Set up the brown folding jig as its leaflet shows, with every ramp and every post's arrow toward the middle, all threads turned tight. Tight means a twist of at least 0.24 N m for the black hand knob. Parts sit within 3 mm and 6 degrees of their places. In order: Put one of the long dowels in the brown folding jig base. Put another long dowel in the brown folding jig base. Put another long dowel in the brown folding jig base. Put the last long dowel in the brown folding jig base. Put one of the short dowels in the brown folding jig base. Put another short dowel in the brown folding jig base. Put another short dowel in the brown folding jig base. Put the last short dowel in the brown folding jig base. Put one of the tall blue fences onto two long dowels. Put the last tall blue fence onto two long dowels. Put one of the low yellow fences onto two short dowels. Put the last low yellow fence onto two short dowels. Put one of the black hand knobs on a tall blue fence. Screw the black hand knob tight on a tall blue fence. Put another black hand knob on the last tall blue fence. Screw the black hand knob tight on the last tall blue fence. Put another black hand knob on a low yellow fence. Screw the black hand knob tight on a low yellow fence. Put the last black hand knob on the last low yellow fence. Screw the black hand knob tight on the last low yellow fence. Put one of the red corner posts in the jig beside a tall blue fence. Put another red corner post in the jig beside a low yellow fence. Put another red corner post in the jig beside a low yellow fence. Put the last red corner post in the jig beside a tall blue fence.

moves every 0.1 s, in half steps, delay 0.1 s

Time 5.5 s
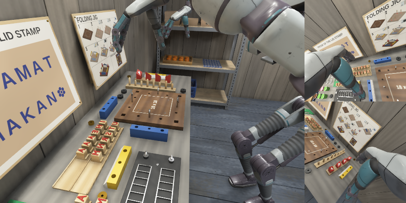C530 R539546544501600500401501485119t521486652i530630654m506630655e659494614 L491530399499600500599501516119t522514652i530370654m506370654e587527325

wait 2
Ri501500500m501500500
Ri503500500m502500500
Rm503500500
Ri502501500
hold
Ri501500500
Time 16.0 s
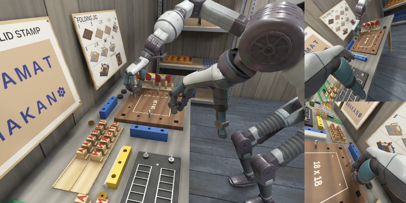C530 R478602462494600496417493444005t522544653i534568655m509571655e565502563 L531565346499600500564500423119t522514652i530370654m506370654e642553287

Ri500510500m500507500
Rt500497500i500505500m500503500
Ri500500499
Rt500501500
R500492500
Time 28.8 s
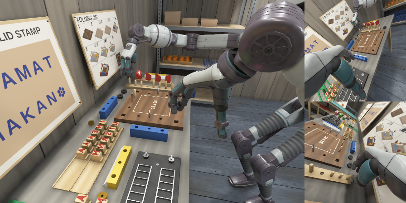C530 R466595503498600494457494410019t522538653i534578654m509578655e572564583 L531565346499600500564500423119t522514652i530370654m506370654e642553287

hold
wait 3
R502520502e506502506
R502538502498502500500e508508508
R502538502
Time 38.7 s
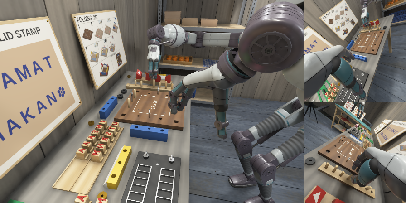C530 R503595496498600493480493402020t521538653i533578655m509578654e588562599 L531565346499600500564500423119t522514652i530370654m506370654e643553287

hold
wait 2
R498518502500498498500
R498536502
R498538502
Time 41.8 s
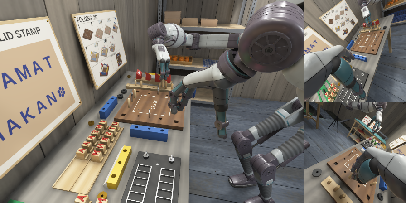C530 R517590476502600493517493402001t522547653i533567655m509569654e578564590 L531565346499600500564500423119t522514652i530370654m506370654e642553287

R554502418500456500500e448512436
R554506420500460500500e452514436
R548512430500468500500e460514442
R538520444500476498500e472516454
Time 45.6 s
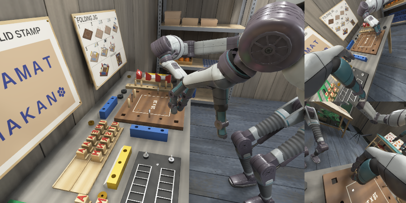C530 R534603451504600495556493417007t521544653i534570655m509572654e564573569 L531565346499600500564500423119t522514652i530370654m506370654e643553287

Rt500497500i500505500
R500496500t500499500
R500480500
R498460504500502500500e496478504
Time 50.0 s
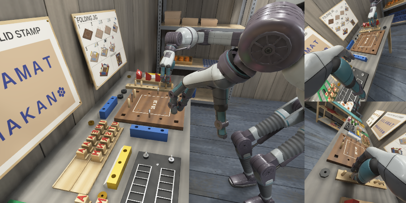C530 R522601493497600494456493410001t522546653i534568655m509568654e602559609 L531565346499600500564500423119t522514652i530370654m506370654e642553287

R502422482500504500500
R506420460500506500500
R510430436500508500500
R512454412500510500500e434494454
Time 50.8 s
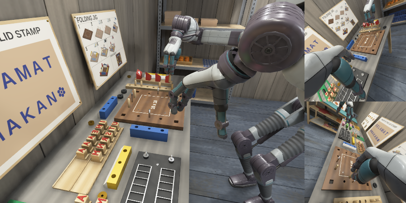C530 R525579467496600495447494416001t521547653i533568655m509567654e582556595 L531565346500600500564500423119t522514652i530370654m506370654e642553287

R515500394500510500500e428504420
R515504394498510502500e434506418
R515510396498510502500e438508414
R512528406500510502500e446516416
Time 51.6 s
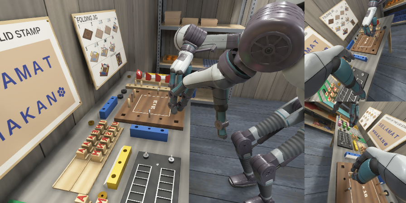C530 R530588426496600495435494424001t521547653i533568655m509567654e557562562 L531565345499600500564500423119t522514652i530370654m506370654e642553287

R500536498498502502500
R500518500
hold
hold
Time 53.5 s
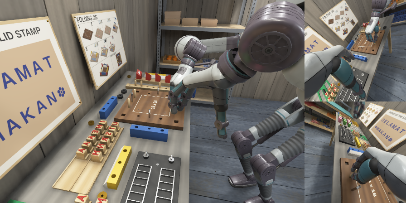C530 R530601425495600495434493425001t521547653i533568655m509567654e558570562 L531565346499600500564500423119t522514652i530370654m506370654e643553287

R500508500
R500506500
hold
hold
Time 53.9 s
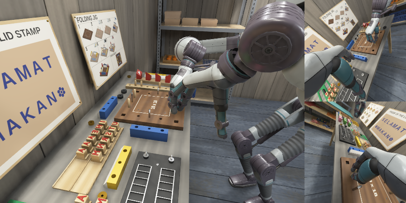C530 R530603425495600495434493425001t521547653i533568655m509567654e558571562 L531565346499600500564500423119t522514652i530370654m506370654e643553287

hold
Rt500501499i500500499m500501500
Rt500496500i500506500m500506500
Rt500492501i500509500m500510501
Rt500492501i500508500m500509501
Rm500505500
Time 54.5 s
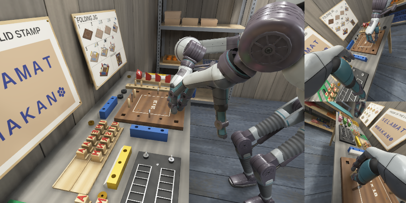C530 R530603426495600495434493425010t521543653i533573655m509573654e558571562 L531565346499600500564500423119t522514652i530370654m506370654e642553287

Rt500498500
hold
R500496500
R500476500e494478496
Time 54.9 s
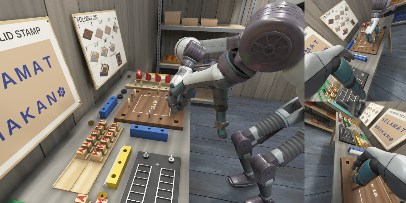C530 R530603426495600495434493425020t521538653i534578655m509578654e558571562 L531565346499600500564500423119t522514652i530370654m506370654e642553287

R502454506
R502442536500496500500
R502448568500492498500
R500466594500490498500
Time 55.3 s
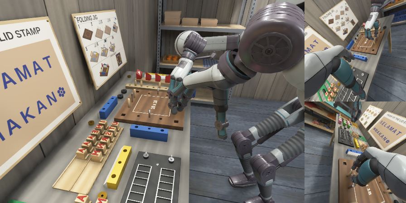C530 R531593430495600495436493424020t521538653i534578655m509578654e559565564 L531565345499600500564500423119t522514652i530370654m506370654e643553287

R499486606500488500500e566480598
R499498610500486500500e577482602
R499500610502486498500e580484592
R499502610502486498500e584486586
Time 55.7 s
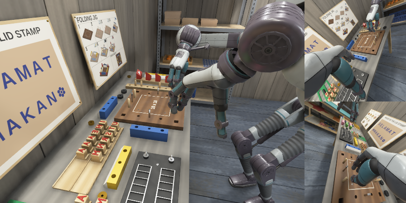C530 R531590453495600494443493418020t521538653i534578655m509578654e572561585 L531565346499600500564500423119t522514652i530370654m506370654e642553287

R499502610500486498500e588484582
R499504610500486498500e590482576
R497506606500488498500e584482562
R498512592500490498500e574484550
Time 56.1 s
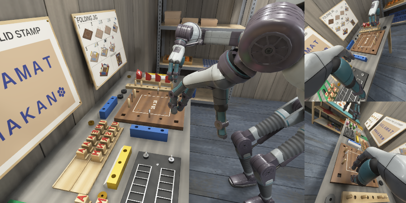C530 R531590477496600494452493413020t521538653i534578655m509578654e591557602 L531565346499600500564500423119t522514652i530370654m506370654e643553287

R500520574502494498500
R500524546502496498500
R500526522
R498516508
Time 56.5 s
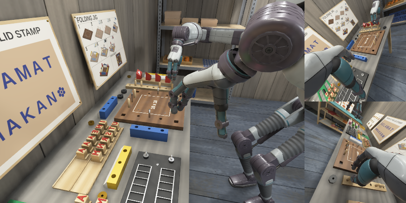C530 R532594490498600494456493410020t521538653i534578655m509578654e605555611 L532565346499600500564500423119t522514652i530370654m506370654e643553287

hold
R500500500
hold
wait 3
R500518500
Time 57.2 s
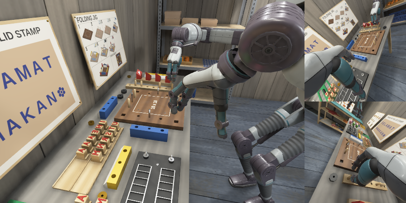C530 R531596491498600494456494410020t521538653i534578655m509578654e605555611 L531565346499600500564500423119t522514652i530370654m506370654e643553287

R500534502
R500540502
R498534500498500502500
R500528500
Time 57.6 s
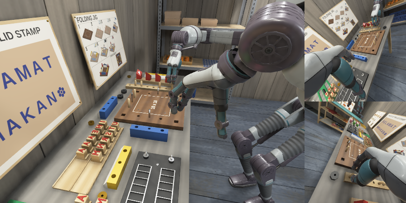C530 R531601491498600494456494410020t521538653i534578655m509578654e606557611 L531565346499600500564500423119t522514652i530370654m506370654e643553287

R500520500
R500510500
R500504500
hold
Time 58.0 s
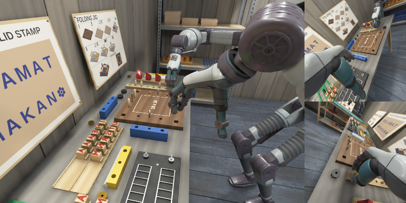C530 R531606491497600494456493410020t521538653i534578655m509578654e607558612 L531565346499600500564500423119t522514652i530370654m506370654e643553287

hold
Rt500503500i500498500m500499500
Rt500506500i500495500m500495500
Ri500495500
Rt500505500i500495500m500495500
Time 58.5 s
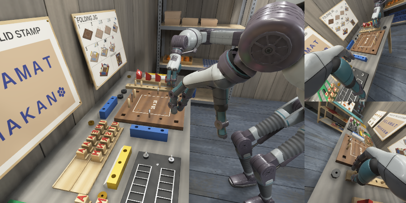C530 R531606491497600494456493410013t522542653i534575655m509575654e607558612 L531565346499600500564500423119t522514652i530370654m506370654e643553287

Rt500505500i500495500m500495500
Rt500505500i500495500m500495500
Rt500505500i500494500m500495500
Rt500502499i500499499m500500499
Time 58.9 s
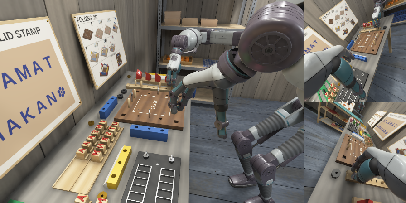C530 R531606491497600494456493410003t522547654i534569655m509570655e607558612 L531565346499600500564500423119t522514652i530370654m506370654e643553287

Rt500505498i499498499m500499499
Rt500506498m500498499
R500496500t500506498i499497499
R500480500m500497499
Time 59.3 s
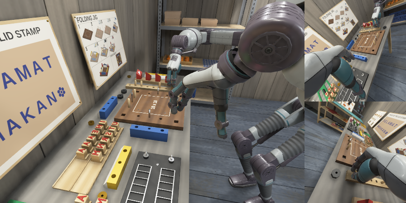C530 R531606491497600494456493410001t522548653i534569655m509570655e607558612 L531565346499600500564500423119t522514652i530370654m506370654e643553287

R498462496i499496499
R492450480
R484446460e454496476
R474462436e430506456
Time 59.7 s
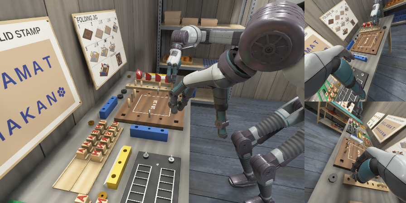C530 R530597488497600493456493410000t522548653i534568655m509569655e605557610 L532565346499600500564500423119t522514652i530370654m506370654e642553287

R466486420e420516446
R470512426
R476524444
R486526468
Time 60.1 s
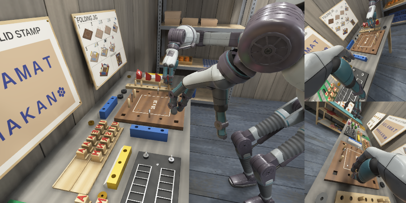C530 R524596473498600494456494410000t521548653i534568655m509569654e589560600 L531565345500600500564500423119t522514652i530370654m506370654e642553287

R496526488
R500516498
R502506500
hold
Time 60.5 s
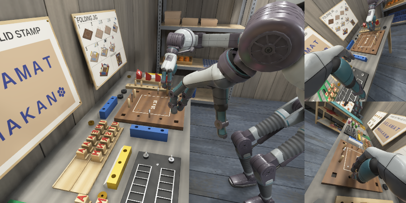C530 R522600470497600494456493410000t521548653i534568655m509569654e586563597 L531565346499600500564500423119t522514652i530370654m506370654e642553287

hold
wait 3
R498502500
R498506500
R500508500
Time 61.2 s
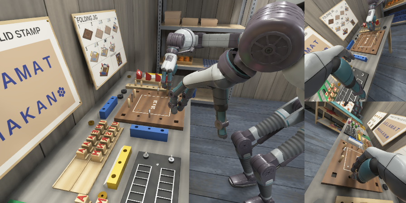C530 R522600470497600494456493410000t521548653i534568655m509569654e586563597 L531565346499600500564500423119t522514652i530370654m506370654e642553287

R502510500
R500510500
R500510500
R500508500
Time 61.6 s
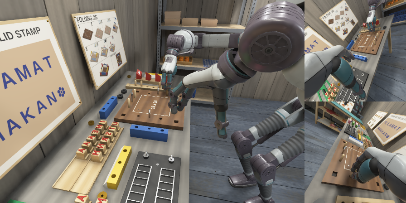C530 R522602470497600494456493410000t521548653i534568655m509569654e586564597 L531565346499600500564500423119t522514652i530370654m506370654e642553287

R500510500
R500510500
R500510500
R500508500
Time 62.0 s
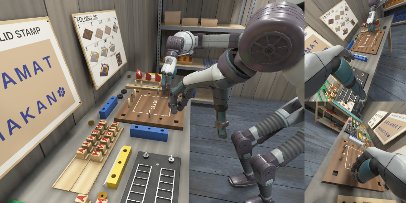C530 R522605470497600494456493410000t521548653i534568655m509569654e586564597 L531565346499600500564500423119t522514652i530370654m506370654e643553287

R500510500
hold
R500502500
hold
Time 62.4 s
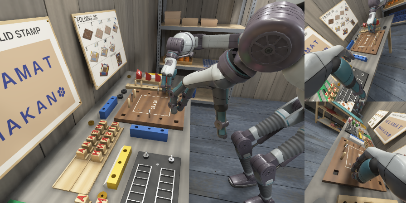C530 R522606470497600494456493410000t521548653i534568655m509569654e587565597 L531565346499600500564500423119t522514652i530370654m506370654e643553287

hold
Rt500504499i500498499m500498499
Rt500499499i500503499m500502499
Rt500492500i500509500m500507500
Rt500491500m500508500
Rt500492501i500506501m500506501
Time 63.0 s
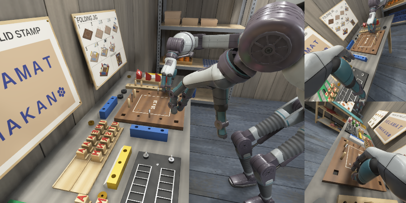C530 R522606470497600494456493410010t521544653i534574655m509574654e587565597 L531565346499600500564500423119t522514652i530370654m506370654e642553287

Ri500502500
hold
hold
R500488500
R500468500
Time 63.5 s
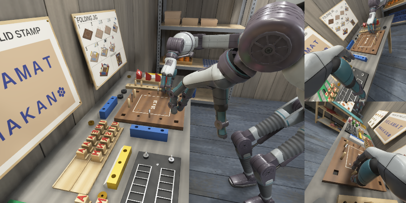C530 R522606470497600494456493410020t521538654i534577655m509578655e587565597 L531565346499600500564500423119t522514652i530370654m506370654e642553287

R494452514e500474504
R484446540
R474452566
R468470582
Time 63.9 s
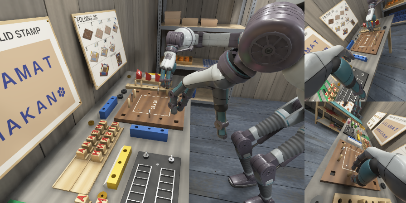C530 R521597474497600494456493410020t521538654i534578655m509578655e588561599 L531565345499600500564500423119t522514652i530370654m506370654e643553287

R468486580
R472500570
R480508550502500498500
R488516528
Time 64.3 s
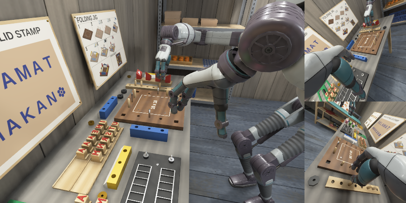C530 R514593491497600493456492410020t521538654i534578655m509578655e596558605 L531565346499600500564500423119t522514652i530370654m506370654e643553287

R494516512
hold
hold
R500500500
